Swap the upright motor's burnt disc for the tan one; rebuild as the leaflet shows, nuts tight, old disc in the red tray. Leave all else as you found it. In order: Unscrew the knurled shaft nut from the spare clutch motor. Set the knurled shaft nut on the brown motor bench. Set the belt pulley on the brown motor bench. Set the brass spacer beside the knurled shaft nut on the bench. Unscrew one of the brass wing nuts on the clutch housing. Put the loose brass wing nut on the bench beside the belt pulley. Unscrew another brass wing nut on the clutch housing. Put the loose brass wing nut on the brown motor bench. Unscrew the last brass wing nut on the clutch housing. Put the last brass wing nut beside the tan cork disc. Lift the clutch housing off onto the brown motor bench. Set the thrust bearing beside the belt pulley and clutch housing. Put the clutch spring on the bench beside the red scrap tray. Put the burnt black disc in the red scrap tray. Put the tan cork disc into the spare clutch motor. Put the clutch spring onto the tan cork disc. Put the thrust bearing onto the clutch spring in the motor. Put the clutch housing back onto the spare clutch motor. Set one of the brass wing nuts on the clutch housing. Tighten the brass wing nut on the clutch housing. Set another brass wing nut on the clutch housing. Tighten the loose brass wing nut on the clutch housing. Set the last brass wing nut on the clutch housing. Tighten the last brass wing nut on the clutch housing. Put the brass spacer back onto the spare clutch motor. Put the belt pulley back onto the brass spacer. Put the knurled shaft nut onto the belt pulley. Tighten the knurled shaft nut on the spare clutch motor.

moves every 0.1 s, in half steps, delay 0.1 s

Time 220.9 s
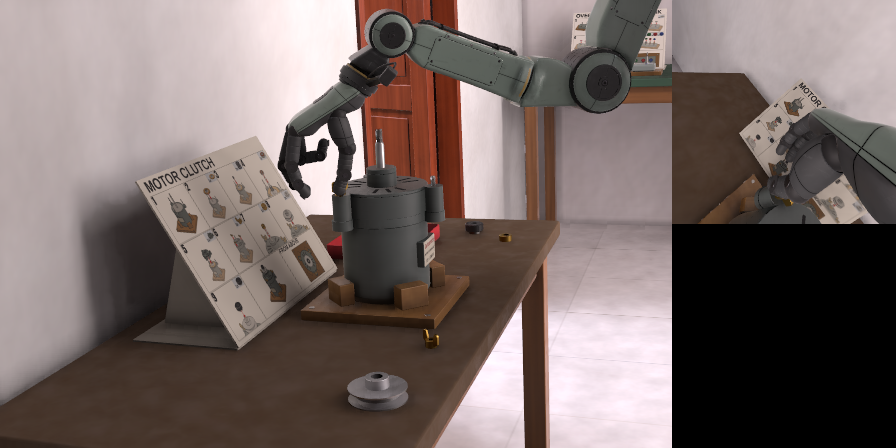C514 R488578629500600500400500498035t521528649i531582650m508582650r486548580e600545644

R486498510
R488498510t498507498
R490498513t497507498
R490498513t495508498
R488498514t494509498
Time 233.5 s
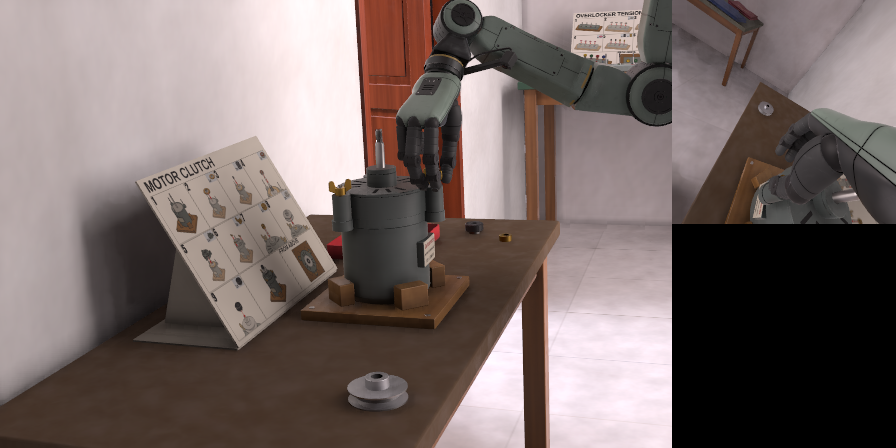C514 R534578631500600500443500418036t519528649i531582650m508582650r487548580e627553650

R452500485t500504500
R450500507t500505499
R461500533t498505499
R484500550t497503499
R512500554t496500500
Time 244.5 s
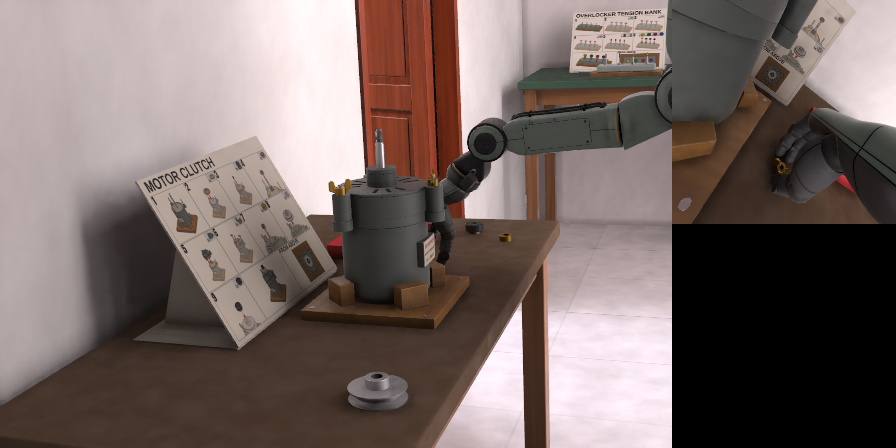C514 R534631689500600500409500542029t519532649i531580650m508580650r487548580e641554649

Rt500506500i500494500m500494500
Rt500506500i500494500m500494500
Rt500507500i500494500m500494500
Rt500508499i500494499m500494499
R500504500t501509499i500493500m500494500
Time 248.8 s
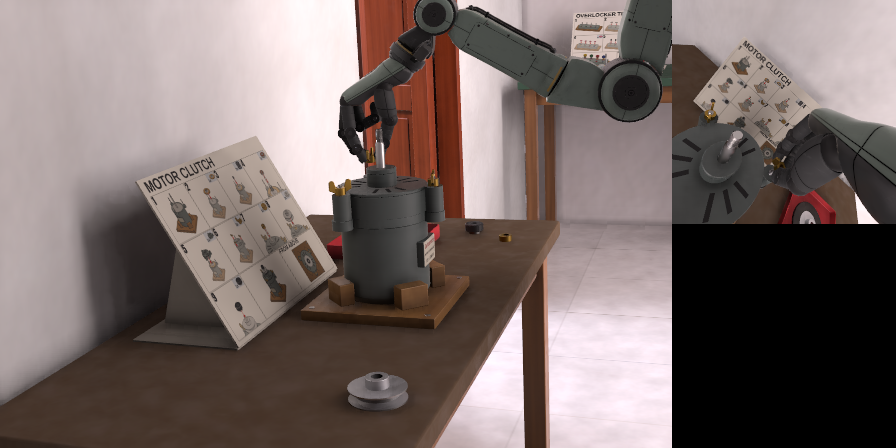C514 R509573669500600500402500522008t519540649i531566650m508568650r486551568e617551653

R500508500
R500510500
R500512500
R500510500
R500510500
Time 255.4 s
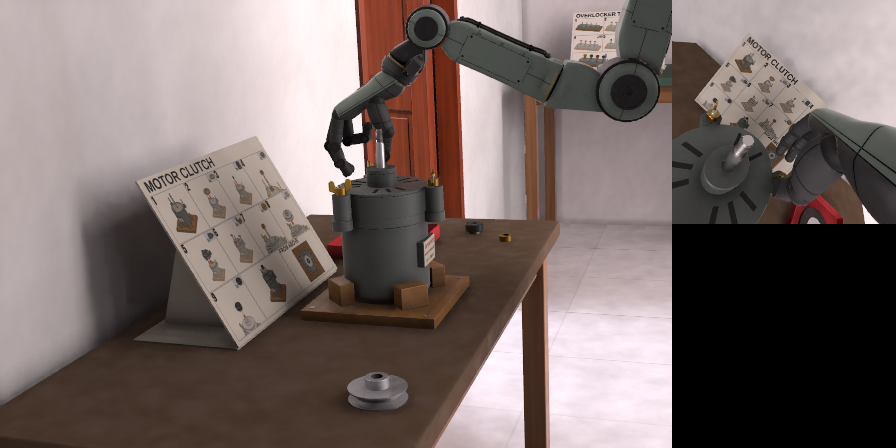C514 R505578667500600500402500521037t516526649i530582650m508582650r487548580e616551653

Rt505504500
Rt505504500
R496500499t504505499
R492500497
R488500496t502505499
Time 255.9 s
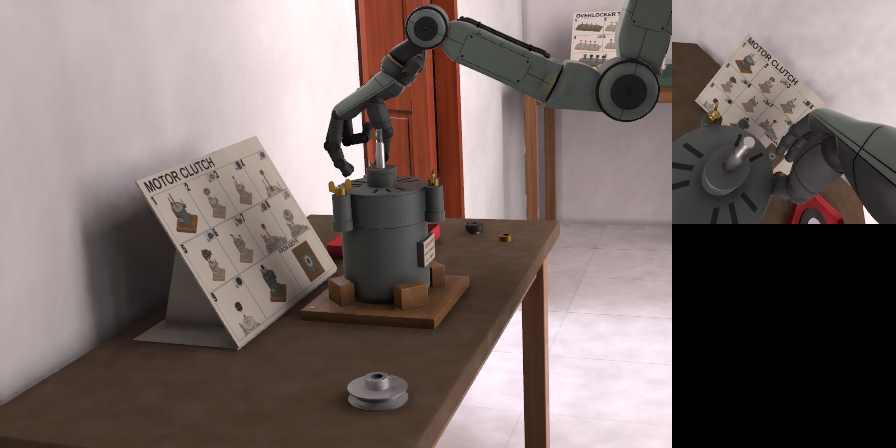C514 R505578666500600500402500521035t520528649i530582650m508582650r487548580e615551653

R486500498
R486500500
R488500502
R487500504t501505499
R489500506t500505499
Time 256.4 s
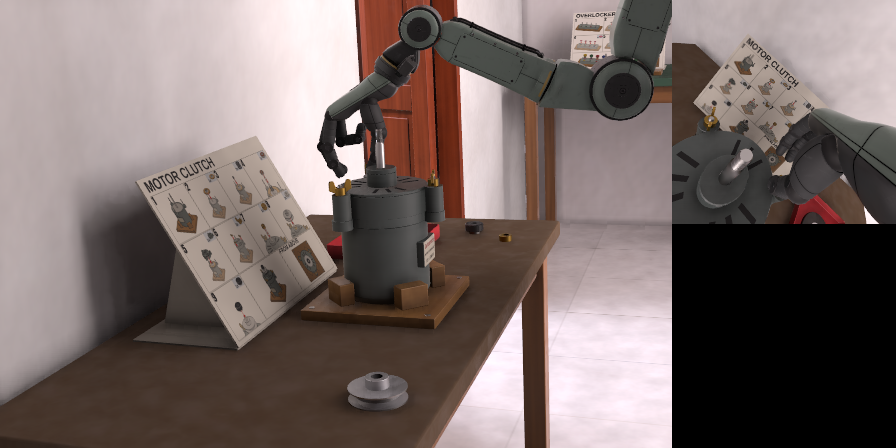C514 R502578666500600500402500521034t521529649i530582650m508582650r487548580e612550653

R489500506
R489498508t499506499
R490498511t498507499
R490500513
R492500515t496509499
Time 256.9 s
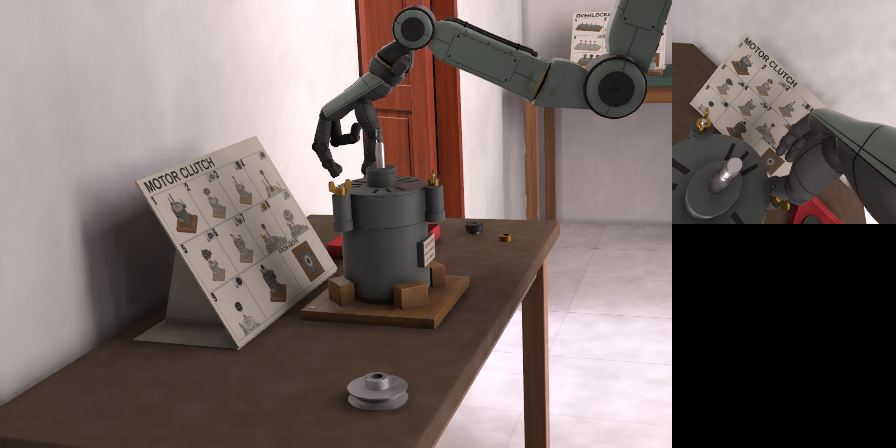C514 R500578667500600500402500521037t523526649i530582650m508582650r487548580e610549654

R491500517t495511498
R491500517t493512498
R500502498t492514497
Rt490515497
Rt492514497
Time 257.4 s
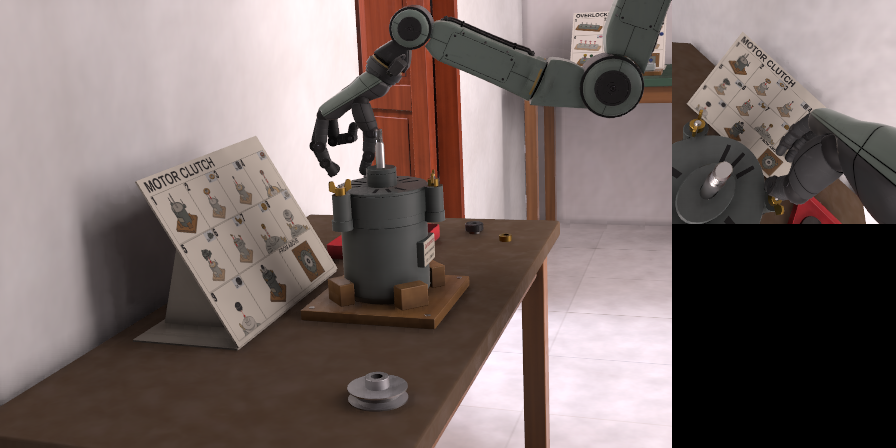C514 R500578667500600500402500522035t521528649i530582650m508582650r487548580e610549653

Rt493512497
Rt493512497
hold
R497496506t493512497
R498492502
R498480502t493512497
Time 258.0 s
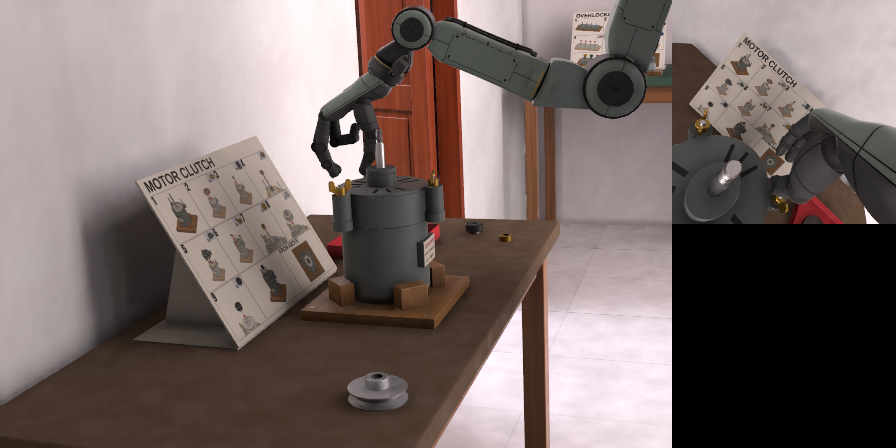C514 R500578667500600500402500522033t520529649i530582650m508582650r487548580e610549653

R497462504
R503446509t494510497
R514442516t495506498
R528460529t502495501
R548490544t505490503
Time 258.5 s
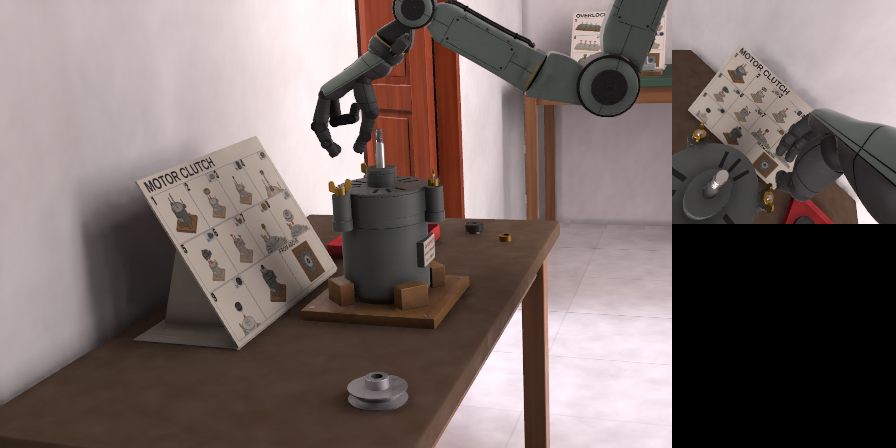C514 R502567669499600500402499522022t514541646i530582650m508582650r487548580e609549655

R565514554t505491502
R574528562500502500500
R575536564
R571542563
R569548563
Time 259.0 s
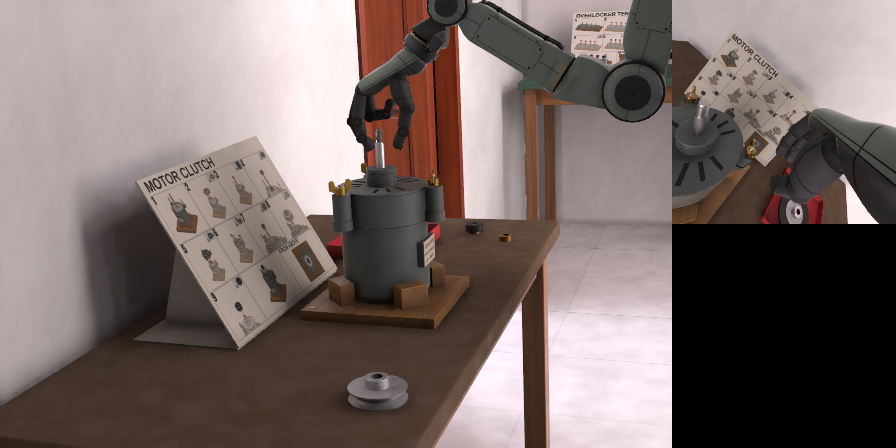C514 R518571683499600500403499522032t519531648i530582650m508582650r487548580e622552655

R570550561
R568548561500502498500
R568548561
R570550561m500499500
R570550559
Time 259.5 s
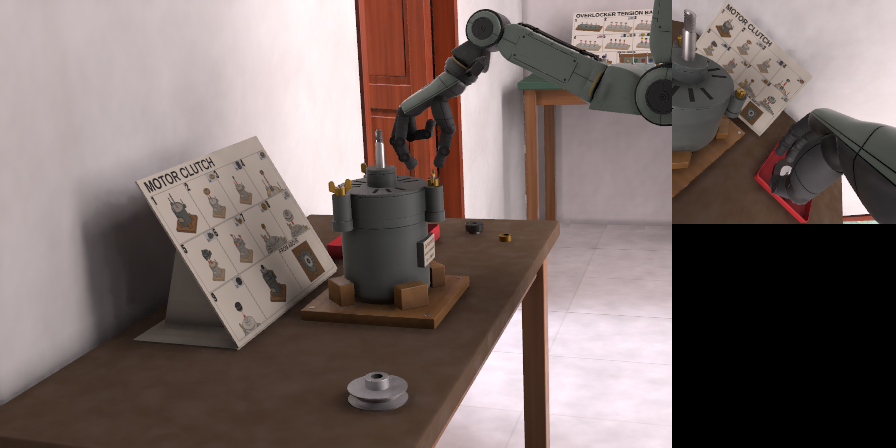C514 R538585700500600499403500523032t519531648i530582650m508582650r487548580e636554652

R568548559
R568550561502502500500
R570550561
R570550561
R570550561
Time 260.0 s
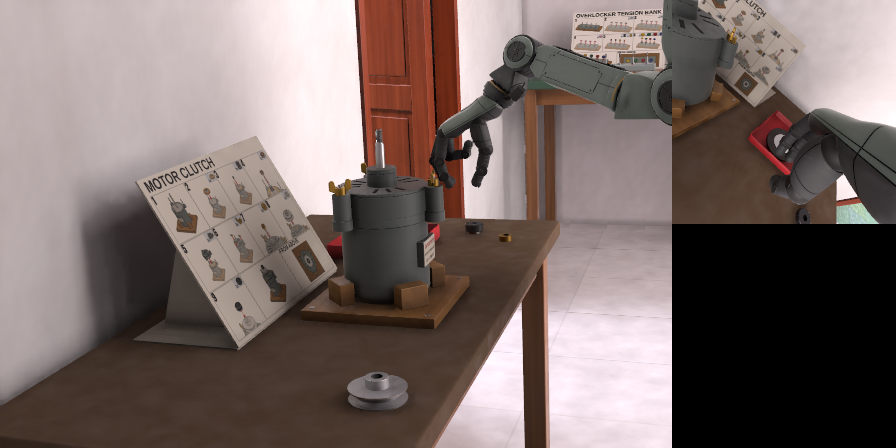C514 R557599717499600500403499523032t519531648i530582650m508581650r487548580e641554649

R568548561
R562550556500502498500
R555552549
R541550537
R519544519
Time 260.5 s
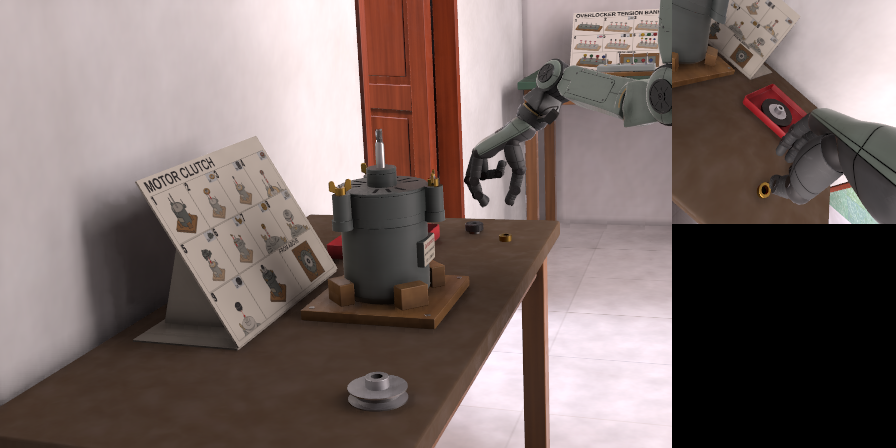C514 R575613733499600499403499524032t519531648i530582650m508581650r487548580e640554652

R505530505
R500512500
hold
hold
hold
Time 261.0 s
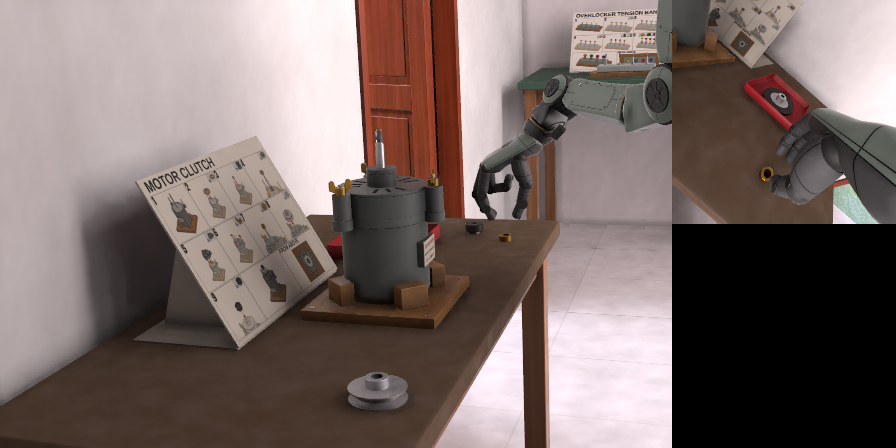C514 R578620735499600500403500524032t519531648i530582650m508581650r487548580e639554653

hold
R500512498
R501526496502500498500
R501538494
R501540496
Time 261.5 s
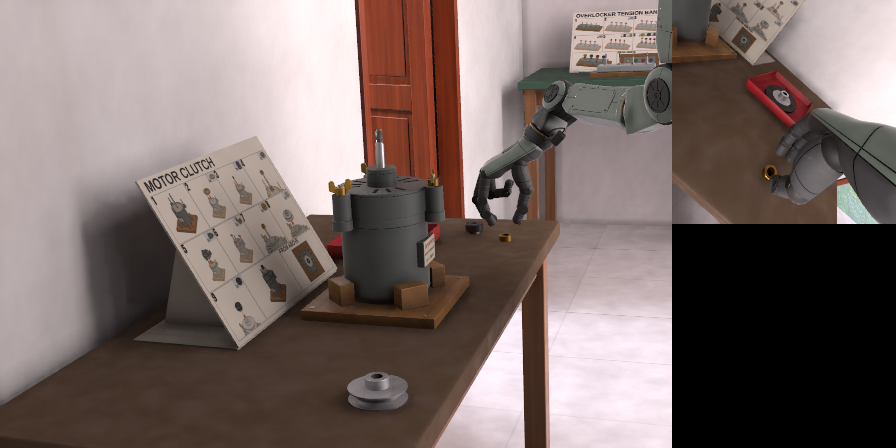C514 R578624735500600500403500524032t519531648i530582650m508581650r487548580e640554653

R500534498
R500526500
R500514500500502500500
hold
hold
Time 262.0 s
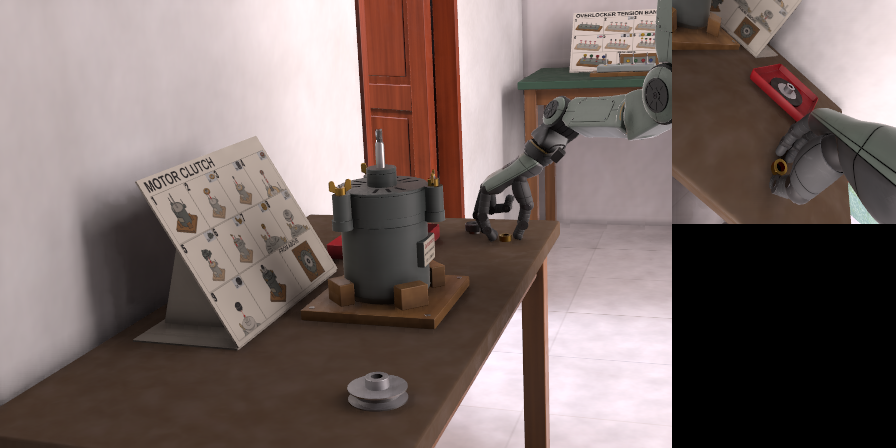C514 R578631734500600500403500525032t519531648i530581650m508581650r487548580e639554654

Rt500501501i500497500m500498500
Rt500504500i500494500m500495500
Rt500505500m500495500
Rt500506500i500494500m500495500
Rt500505500i500494500m500495500
Rt500505500i500494500m500495500
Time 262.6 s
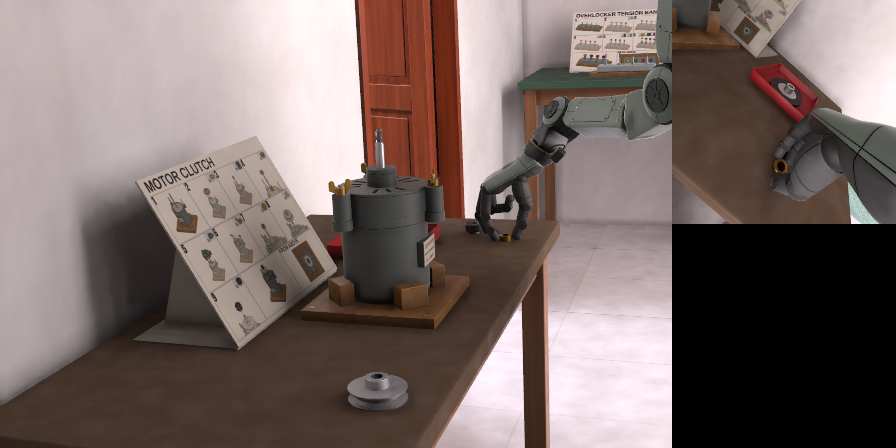C514 R578631734500600500403500525022t519535649i530575650m508576650r487548580e639554653

Rt500502499i500498499m500499499
Rt501507498i500497498m500498498r500500499
Rt501513497i499494498m500496498r500500496
Rt502516496i499493498m500494498
Rr500500496
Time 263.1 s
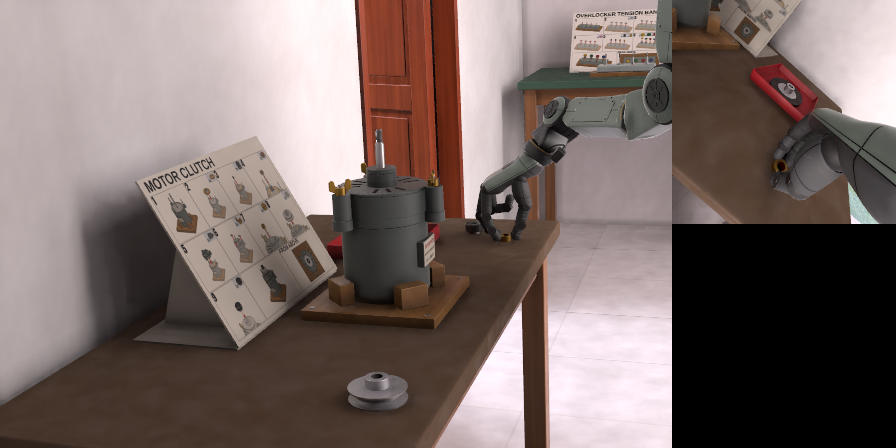C514 R578631734500600500403500525018t519536649i531573650m508573650r487548578e639554653

Ri499491497m500493497r500500497
Rr500500497
Rr500501497
hold
R500498500i498492498r500501497
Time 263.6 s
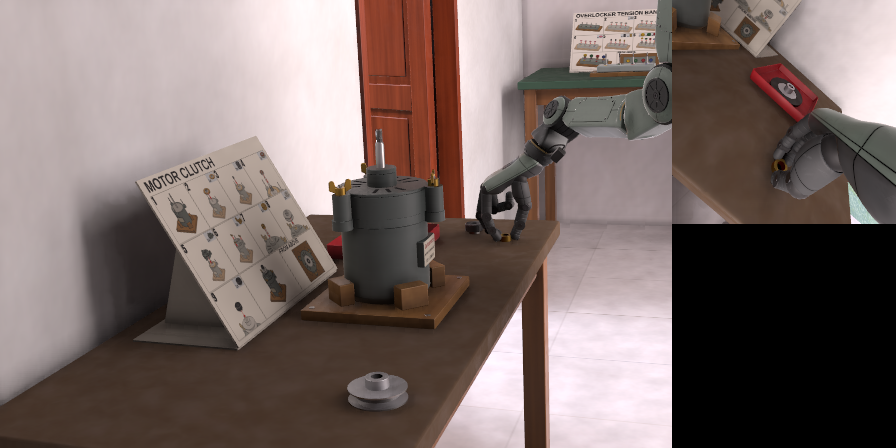C514 R578631734500600500403500525017t519537649i532572650m509573650r487549572e639554653

R500480500
R497458495t502515496r500501497
R485440480500498500500
R470432459
R458434443500496500500r500501499
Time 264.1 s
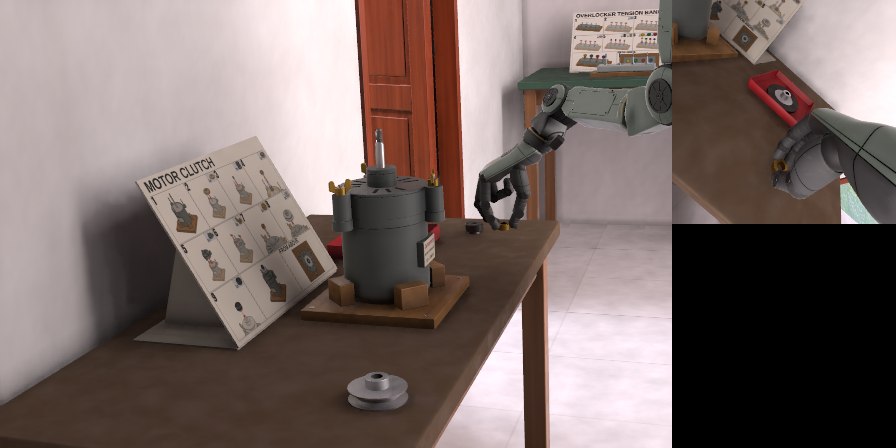C514 R576622732500600501403500524017t519537649i531572650m509573650r487550568e640554651

R451440434
R450442432498496500500
R450440432498494500500
R449440434
R450442432498496502500
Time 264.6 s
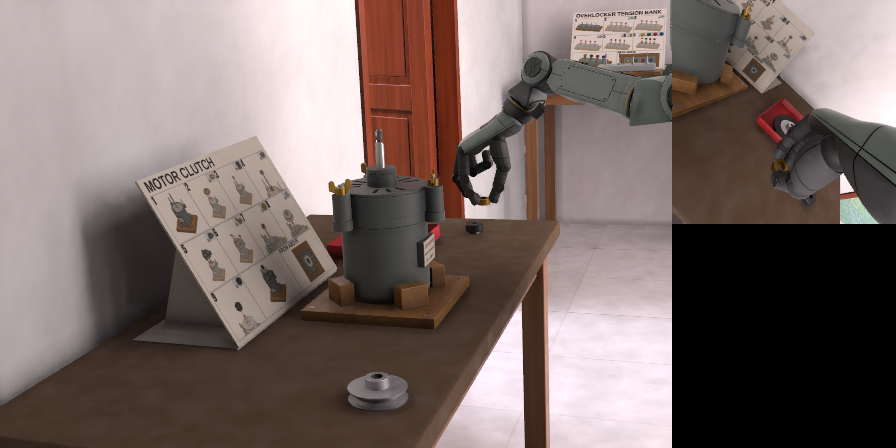C514 R563605715501600501402501521017t519537649i531572650m509573650r486551567e645554644

R450440432498494502500
R450440432
R448440431498496502500
R448440431498496502500
R450440432498496500500
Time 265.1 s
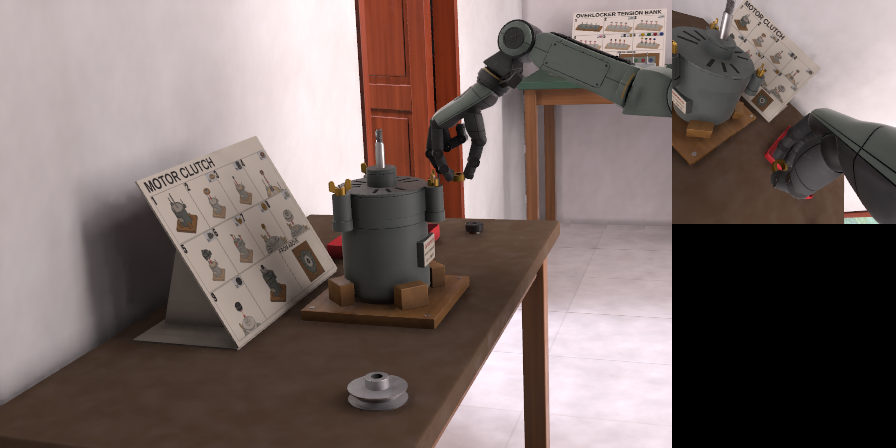C514 R549588696501600501402500517017t519537649i531572650m509573650r486551567e646554645

R450440432498494500500
R449442434
R449440434498496502500
R450440432500494502500
R448440431
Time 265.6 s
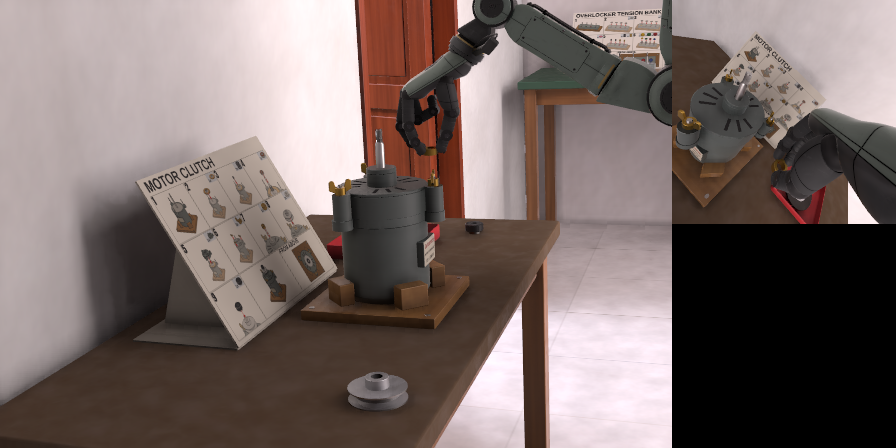C514 R535571677500600501401500514017t519537649i531572650m509573650r486551567e637554650

R448442431498496500500
R448444429498494500500
R448446429
R450450432498496500500
R456466441498496500500
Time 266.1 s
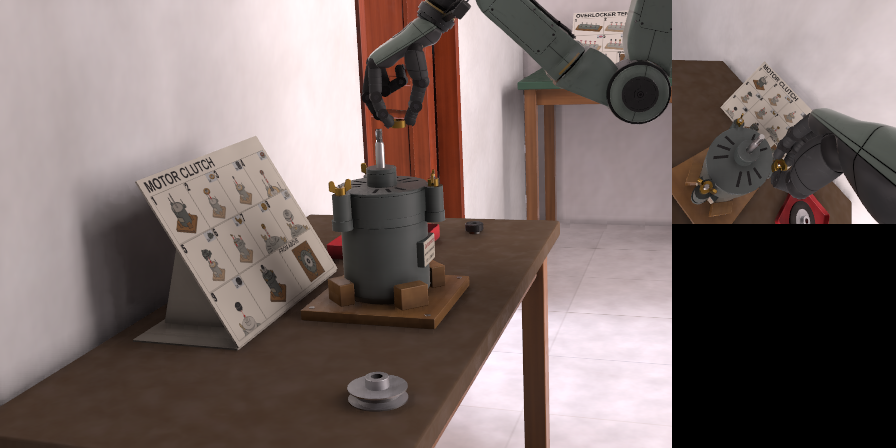C514 R519554655500600501400500509017t519537649i531572650m509573650r486551567e614550651

R466482454
R480506473
R492524489500498502500
R498520498
hold
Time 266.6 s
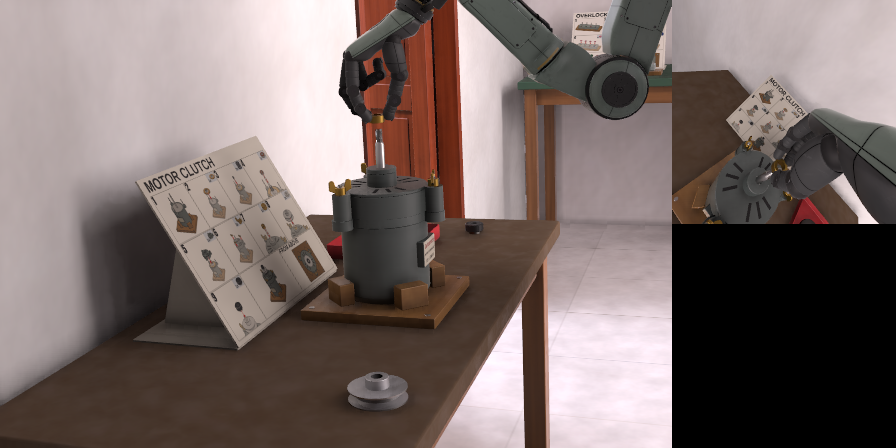C514 R512554647501600501400500508017t519537649i531572650m509573650r486551567e610549649

hold
hold
Rt503515496i498491497m499494498
hold
hold
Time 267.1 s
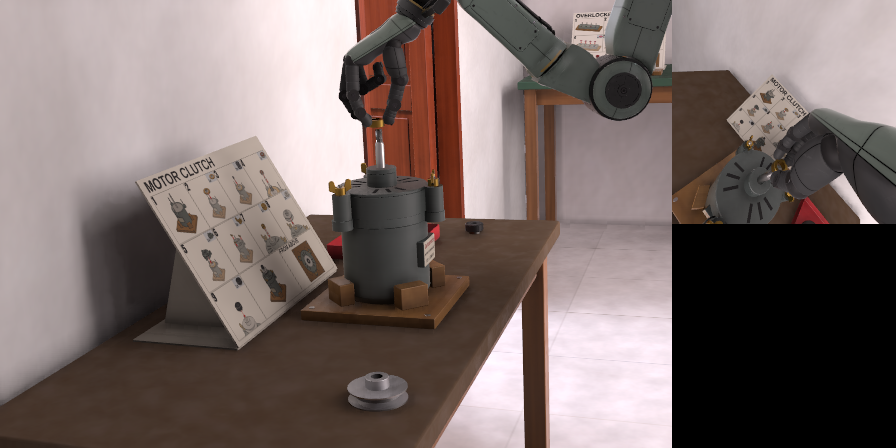C514 R512554647500600501400500507017t520537649i531572650m508573650r486551567e611550649

R502502500
R502506500
R502514500
R502520500
R502524500
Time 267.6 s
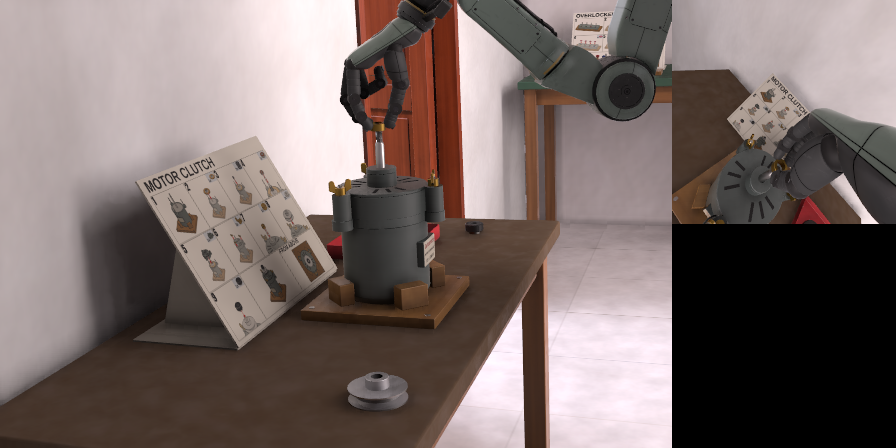C514 R513556647500600501400500507017t520537649i531572650m508573650r486551567e612550649

R500524500
R500526500
R500530500
R500538500
R500544500
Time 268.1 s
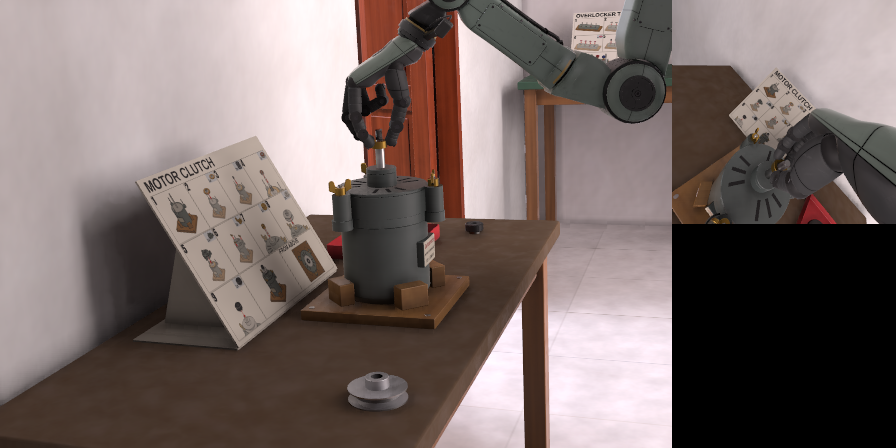C514 R513564647500600501400500507017t520537649i531572650m508573650r486551567e616551649

R500538500
R500528500t501512497i499493498m500496499
R500514500t500504499i500498499m500499499
Rt500499500i500501500m500500499
Rm500501500
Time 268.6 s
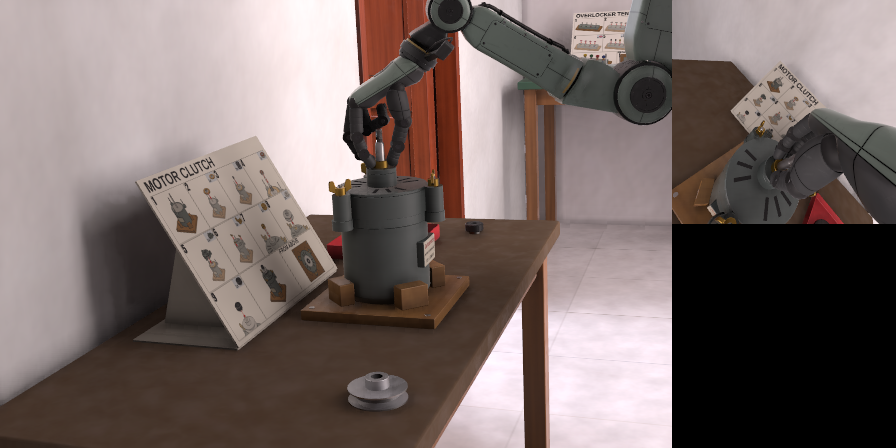C514 R513571647500600501400500507018t520536649i531573650m508574650r486551567e620552649

Rt500499500i500501500
Rt500499500m500501500
Rt501497500i500504500m500503500
Rt500494500i500510500m500506500r500499504
Ri499511500m500506500r500497507
Rt499499500i499510500r500497508
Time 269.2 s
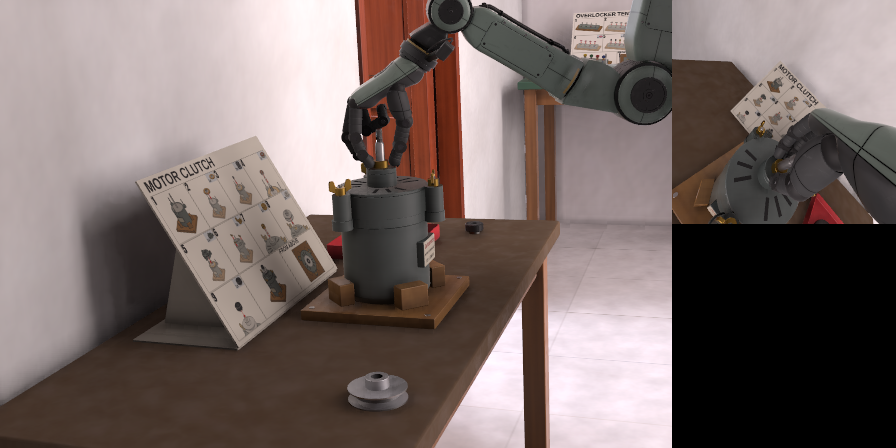C514 R513572647500600501400500507029t520530649i531579650m508579650r487550570e621552649

Ri500502500r500499507
Ri500498500m500502501r500500505
Ri500496500
Rm500502501r500500502
hold
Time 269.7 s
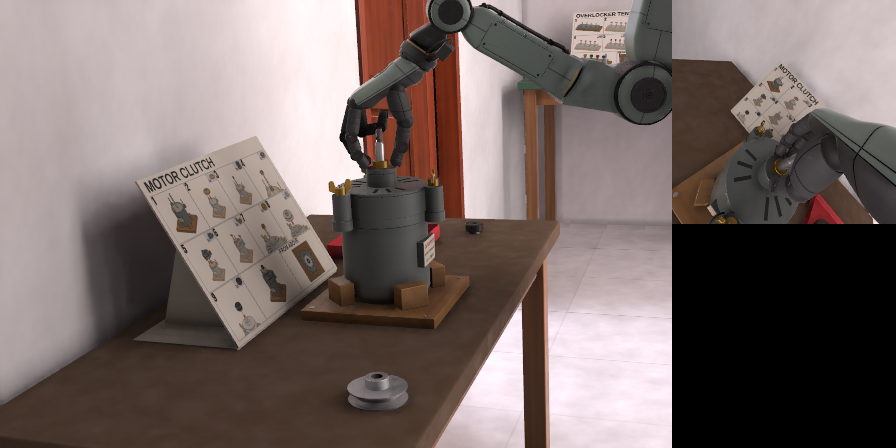C514 R513572647500600501400500507032t519530649i530582650m508580650r487548579e621552649

hold
R500480500
R500454500m501502500
R498428500
R500418498m500499500
